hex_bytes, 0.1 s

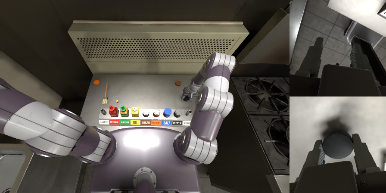R 336 794 439, 1 100 1, 99 -1 -10, 49. L -455 613 161, 1 100 -1, 97 -1 26, 49. Base. Head 0 60. Camera 1686, 0 87 50, 100 0 0

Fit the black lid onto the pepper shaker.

72878D72E80A80981B94B800800800800800800799800800800800800
